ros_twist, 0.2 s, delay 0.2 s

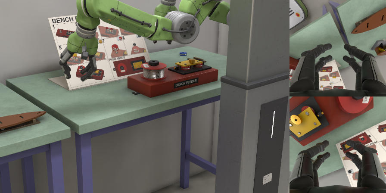R 417 -19 172, 19 4 -98, 42 90 12, 44, tips 19 -30 146, 18 30 147, -18 30 147, -18 -30 146. L 243 480 157, 41 3 -91, 42 88 22, 30, tips 18 23 146, 18 -23 146, -18 -23 147, -18 23 147. Base. Camera -1003 1163 569, 75 -58 -33, -61 -79 0

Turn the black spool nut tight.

right_twist: {linear: {x: 0.090, y: -0.110, z: 0.027}, angular: {x: -0.13, y: -0.24, z: 0.59}}
right_gripper: {position: 0.044}
right_thumb: {thumb_x: 0.000, thumb_y: 0.000, thumb_z: 0.000}
right_index: {index_x: 0.000, index_y: 0.000, index_z: 0.000}
right_middle: {middle_x: 0.000, middle_y: 0.000, middle_z: 0.000}
right_ring: {ring_x: 0.000, ring_y: 0.000, ring_z: 0.000}
left_twist: {linear: {x: 0.000, y: 0.000, z: 0.000}, angular: {x: 0.00, y: 0.00, z: 0.00}}
left_gripper: {position: 0.030}
left_thumb: {thumb_x: 0.000, thumb_y: 0.000, thumb_z: 0.000}
left_index: {index_x: 0.000, index_y: 0.000, index_z: 0.000}
left_middle: {middle_x: 0.000, middle_y: 0.000, middle_z: 0.000}
left_ring: {ring_x: 0.000, ring_y: 0.000, ring_z: 0.000}
cmd_vel: {linear: {x: 0.000, y: 0.000}, angular: {z: 0.00}}
